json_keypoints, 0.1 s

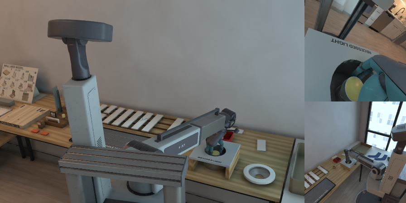R 595 -246 74, 5 -5 -100, -70 71 -7, 57, tips 15 12 122, 24 83 123, 7 83 123, -9 31 79, -18 32 71. Base. Camera -1056 -376 1196, 87 25 -43, 25 -97 -6
{"arm": {"points": [588.9, -240.7, 193.7, 621.5, -273.7, 76.6, 568.2, -219.0, 71.4], "thumb": [15.0, 11.6, 122.0], "index": [24.2, 83.1, 123.0], "middle": [6.6, 83.1, 123.1], "ring": [-8.6, 31.4, 78.7], "little": [-18.3, 32.3, 70.5]}, "base": [0.0, 0.0, 0.000]}

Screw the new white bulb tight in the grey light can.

{"arm": {"points": [588.4, -240.6, 193.3, 620.7, -273.7, 76.1, 567.4, -219.0, 71.0], "thumb": [14.9, 12.1, 122.0], "index": [24.1, 83.3, 123.0], "middle": [6.6, 83.3, 123.4], "ring": [-8.4, 31.7, 77.6], "little": [-17.8, 32.9, 70.7]}, "base": [0.1, 0.0, 0.000]}
